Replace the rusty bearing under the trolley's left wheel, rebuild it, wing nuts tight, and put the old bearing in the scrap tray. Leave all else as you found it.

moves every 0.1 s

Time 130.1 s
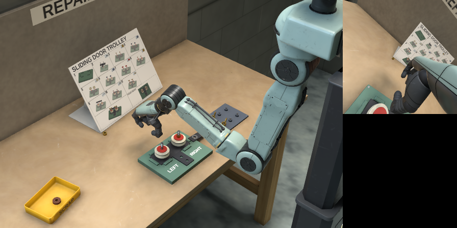C538 R480820636504600507428498569028t522523628i522590630m508552590r487548580e573793569

B549500500
B542500500
B532500500
B519500501
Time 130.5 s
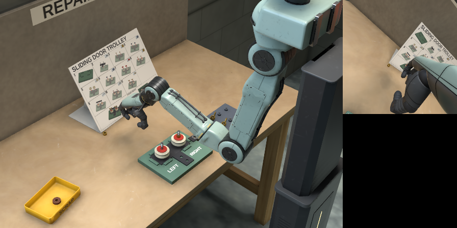C538 R468820647505600507428498569028t522523628i522590630m508552590r487548580e559793581

hold
hold
hold
hold
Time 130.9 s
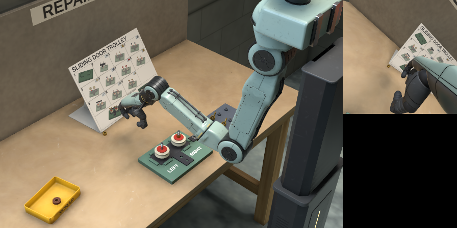C538 R468820647504600508428498569028t522523628i522590630m508552590r487548580e558793582

hold
hold
hold
hold
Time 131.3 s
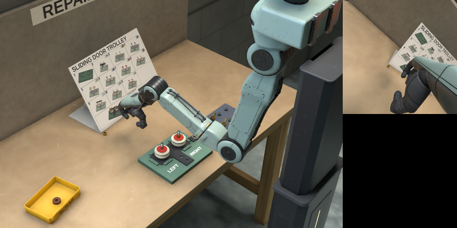C538 R467820647504600507428498569028t522523628i522590630m508552590r487548580e558793582

R497501501500504501500t500502500i500497500
R493504503500509501500t501504500i501495500
R490505504500513501500t501504500i501495500
R488505504500516502500t501504500i501495500
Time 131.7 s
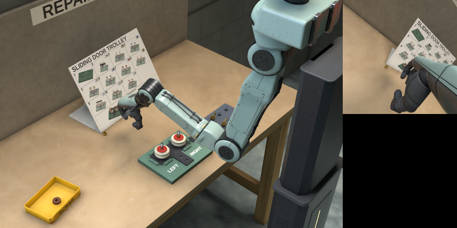C538 R465821648504600507437497577023t522526628i523585630m508552590r487548580e556793583

R488505504500517502500t500503500i500495500
R488506504500517502500t500503500
R487505504501516502500t500503500
R488506504501516502500t500503500
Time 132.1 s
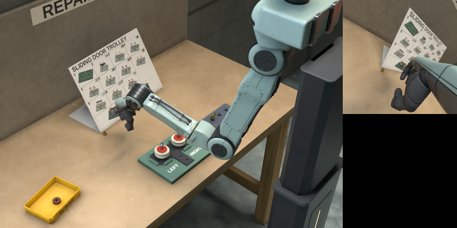C538 R459824650502600506462495592016t522531628i523580630m508552590r487548580e549791585

R488506504500517503500t500500499i500498499m500500499r500500499
R488506505500517502500t500499500i500500499m500501500r500500501
R488505504500516502500t500499500i500499500m500501500r500500501
R488505504500516502500t500501501i500501501m500500501
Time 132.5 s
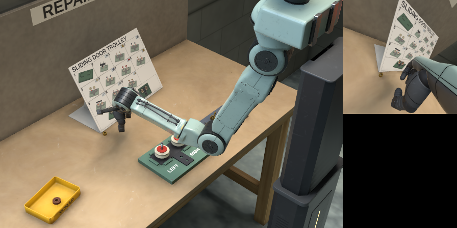C538 R453827652500600505487495599016t522531628i523580630m508553590r487548580e541788586

R488506505500516502500
R488506504500517502500r500500499
R488506504500517502500
R487505504500516502500
